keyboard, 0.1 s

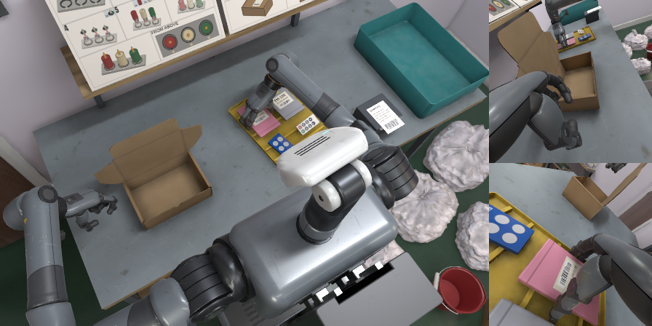R 83 1166 761, -2 100 -1, -79 -2 -61, 95, tips 17 -9 123, 29 102 124, 6 103 125, -13 40 66. L -363 1039 340, 21 97 -14, -59 1 -80, 16, tips 17 -23 107, 26 -69 109, 6 -44 74, -13 -40 67. Base. Camera 1189, 2 90 44, 100 -3 0

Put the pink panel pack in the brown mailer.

R> d1 f1 w1 x8 thumb 0 -3 0 index 1 2 0
